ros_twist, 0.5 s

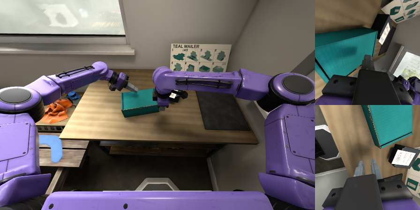R 487 -25 163, 18 0 -98, 98 0 18, 24. L 626 131 142, -1 -77 -64, 1 -64 77, 0. Base. Head 0 52. Camera 125 0 635, 62 0 -79, 0 -100 0

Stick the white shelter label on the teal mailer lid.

right_twist: {linear: {x: 0.052, y: -0.010, z: -0.016}, angular: {x: -0.04, y: -0.37, z: -0.06}}
right_gripper: {position: 0.024}
left_twist: {linear: {x: 0.000, y: 0.013, z: 0.004}, angular: {x: 0.20, y: -0.44, z: -0.40}}
left_gripper: {position: 0.000}
cmd_vel: {linear: {x: 0.000, y: 0.000}, angular: {z: 0.000}}
head: {pan: 0.00, tilt: 0.00}
